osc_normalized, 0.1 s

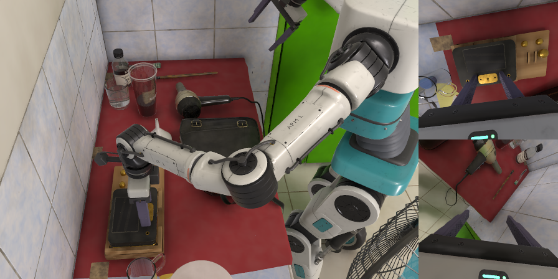R 458 -191 224, 50 4 -86, 84 -26 48, 112. L 409 520 73, 0 0 -100, 61 -80 0, 65. Base. Camera -67 960 982, 38 -59 -72, -84 -55 1

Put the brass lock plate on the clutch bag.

[0.000, 0.000, 0.000, 0.000, 0.000, 0.000, -0.75, 0.000, 0.000, 0.000, 0.000, 0.000, 0.000, -0.10, 0.000, 0.000, 0.000]
